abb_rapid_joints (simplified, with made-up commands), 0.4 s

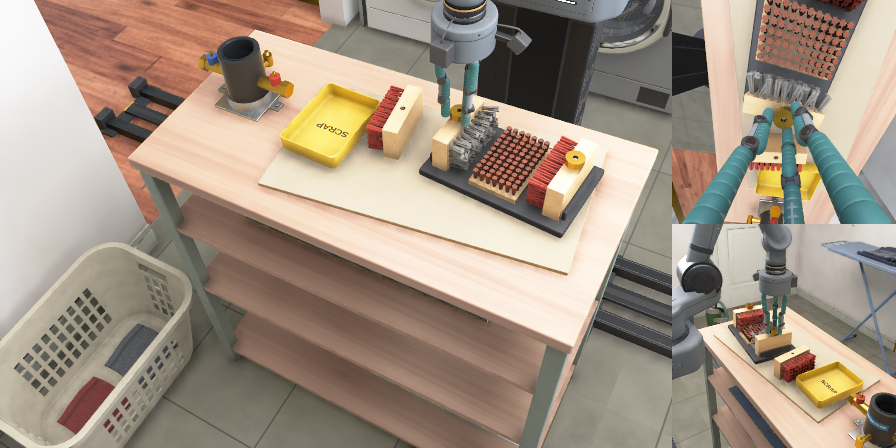R joints -23 32 11 141 -9 32 21, 429 23 116, 0 0 -100, 62 78 0, 30. Torso joints 809. Base. Camera 1274 371 961, -49 -38 -78, -50 86 -10
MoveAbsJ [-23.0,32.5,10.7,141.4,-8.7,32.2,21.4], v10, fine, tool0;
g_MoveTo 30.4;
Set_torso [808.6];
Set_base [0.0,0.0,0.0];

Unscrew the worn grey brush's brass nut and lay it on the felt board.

MoveAbsJ [-17.5,23.6,9.7,143.1,-8.5,31.5,-26.5], v100, fine, tool0;
g_MoveTo 25.6;
Set_base [0.0,-0.2,0.0];
